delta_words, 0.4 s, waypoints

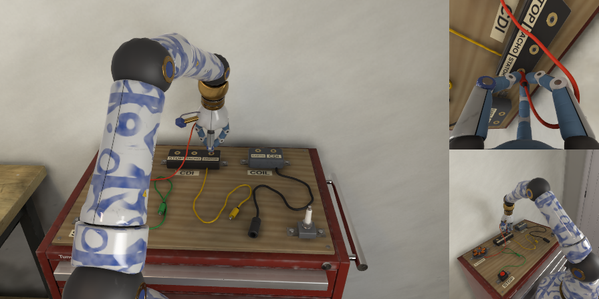R -39 560 926, -5 97 24, 6 -24 97, 8, tips 0 -14 146, 10 6 145, -9 6 145. Base. Camera 620, 0 53 85, 100 0 0

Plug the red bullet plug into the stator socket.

R down 8 tipaway 0 close 8t500514493i484491490m516490490 B500500500
